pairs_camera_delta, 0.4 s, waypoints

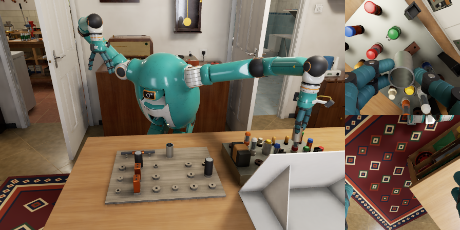R -380 -243 1244, 0 91 41, 89 19 -42, 126, tips 0 -75 146, 12 74 147, -12 74 147. L 482 48 895, -1 91 42, -62 33 -71, 24, tips 0 22 145, 12 -18 146, -12 -21 147. Base. Camera 610, 0 -91 -41

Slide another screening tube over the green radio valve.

R: position x=+0 y=+0 z=+0 rotation rx=+0.1 ry=+0.0 rz=+0.0 | L: position x=+42 y=+21 z=-1 rotation rx=-0.2 ry=+0.2 rz=-0.5 grip=-15 thumb thumb_x=+0 thumb_y=-12 thumb_z=-4 index index_x=+0 index_y=+8 index_z=-2 middle middle_x=+0 middle_y=+11 middle_z=-3 | base forward=+0 left=+0 turn_left=+0.0
